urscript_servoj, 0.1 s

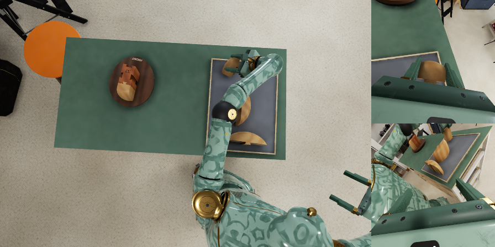R joints 45 53 8 139 -94 104 -19, 325 -178 286, 13 84 -52, 89 -33 -32, 110. L joints 108 18 -120 48 -145 118 78, 651 362 113, 2 71 -71, 100 -2 0, 56. Torso joints 292. Base. Camera 206 389 1171, 10 4 -99, 42 -91 1
servoj([0.7853, 0.9221, 0.1373, 2.4201, -1.6355, 1.8181, -0.3302]) # right
rq_move(0) # right
servoj([1.8790, 0.3058, -2.0994, 0.8444, -2.5325, 2.0599, 1.3546]) # left
rq_move(126) # left
set_torso([0.292])
set_base([0.000, 0.000, 0.0000])

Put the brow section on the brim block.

servoj([0.7845, 0.9220, 0.1382, 2.4215, -1.6355, 1.8180, -0.3293]) # right
servoj([1.9787, 0.3492, -2.1224, 0.9223, -2.5241, 2.0975, 1.2945]) # left
rq_move(149) # left
